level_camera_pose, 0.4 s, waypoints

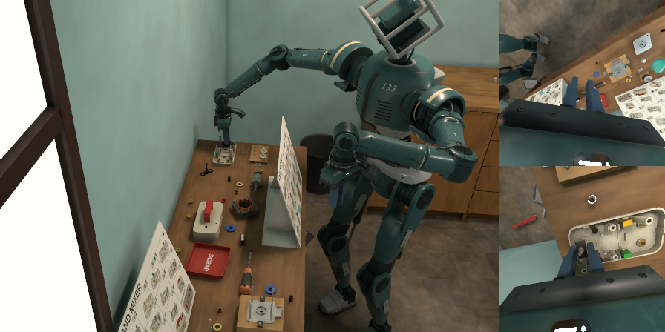R -76 1231 2003, 11 99 -2, -7 -1 -100, 22. L 256 904 1155, 0 100 0, -76 0 -65, 16. Base. Camera 1275, 1 56 83, 100 -2 0
R481808751511599498493499400022 L564726539500600500424500435016 B500500500

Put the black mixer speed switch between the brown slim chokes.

R481806751511599498493499400022
